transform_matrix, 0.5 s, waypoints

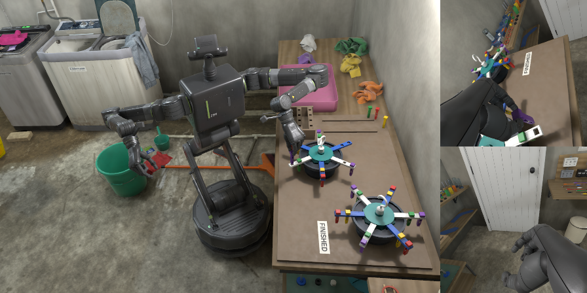R 301 -437 270, 44 49 -76, 75 -66 1, 23, tips 14 20 124, 15 74 125, 7 43 74, -10 41 66, -21 40 60. L 471 158 218, 2 1 -100, -100 -1 -2, 6, tips 15 -32 124, 15 -61 125, 7 -45 63, -10 -42 56, -22 -42 51. Base. Camera 1473 -544 1352, -71 26 -66, 43 89 -12
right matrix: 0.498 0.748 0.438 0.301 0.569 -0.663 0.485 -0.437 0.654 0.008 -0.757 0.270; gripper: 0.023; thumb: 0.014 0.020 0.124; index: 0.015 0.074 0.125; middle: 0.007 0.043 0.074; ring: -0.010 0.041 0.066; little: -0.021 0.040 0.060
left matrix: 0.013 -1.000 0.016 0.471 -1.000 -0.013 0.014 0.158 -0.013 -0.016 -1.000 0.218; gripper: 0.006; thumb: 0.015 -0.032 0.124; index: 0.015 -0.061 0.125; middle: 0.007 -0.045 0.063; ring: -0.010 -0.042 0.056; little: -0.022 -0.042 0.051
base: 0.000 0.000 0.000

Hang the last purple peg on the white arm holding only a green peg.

right matrix: 0.499 0.748 0.438 0.301 0.569 -0.664 0.485 -0.437 0.653 0.007 -0.757 0.270; gripper: 0.024; middle: 0.007 0.043 0.075
left matrix: -0.054 -0.999 0.005 0.452 -0.998 0.054 0.014 0.168 -0.014 -0.004 -1.000 0.205; gripper: 0.000; thumb: 0.016 -0.044 0.120; index: 0.018 -0.050 0.122; middle: 0.007 -0.044 0.063; ring: -0.010 -0.043 0.056; little: -0.021 -0.042 0.051
